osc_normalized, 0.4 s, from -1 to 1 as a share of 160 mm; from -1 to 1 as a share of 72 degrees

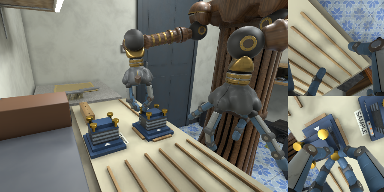R 665 82 124, -8 8 -99, 37 -92 -11, 19, tips 0 -20 178, 17 4 177, 1 18 177, -20 2 178. L 531 409 114, 0 0 -100, -100 -6 0, 88, tips 0 54 179, 146 0 158, 0 -54 179, -146 0 157. Camera 951 687 391, -42 -85 -31, -90 44 2

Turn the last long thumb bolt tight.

[0.000, -0.007, -0.002, -0.002, 0.005, -0.019, 0.97, -0.003, -0.009, 0.005, 0.037, -0.040, 0.029, 0.023, 0.019, 0.018, -0.013, 0.025, 0.009, 0.001, -0.005, 0.002, 0.000, 0.000, 0.000, 0.10, 0.000, 0.000, 0.000, 0.000, 0.000, 0.000, 0.000, 0.000, 0.000, 0.000, 0.000, 0.000]
